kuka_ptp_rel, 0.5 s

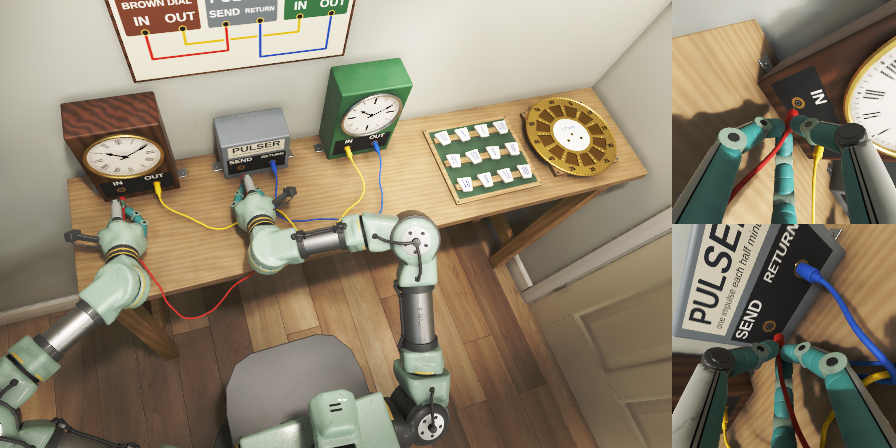R joints 126 11 -110 104 -149 89 77, 621 4 50, 89 0 -45, -45 1 -89, 1, tips 0 -14 146, 4 2 145, -5 3 146. L joints 134 52 -122 117 -146 66 62, 621 275 51, 89 -1 -45, 45 0 89, 5, tips 0 16 146, 6 -4 146, -7 -4 146. Torso joints 57. Base. Camera 87 99 995, 37 -26 -89, -30 -94 14

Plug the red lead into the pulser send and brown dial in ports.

R: PTP_REL {A1 -0.05, A2 0.34, A3 -1.57, A4 1.89, A5 -5.89, A6 0.23, A7 3.14}
R: GRIP(0.0)
L: PTP_REL {A1 -1.93, A2 0.86, A3 -0.49, A4 0.49, A5 -6.13, A6 -2.65, A7 4.01}
L: GRIP(0.0)
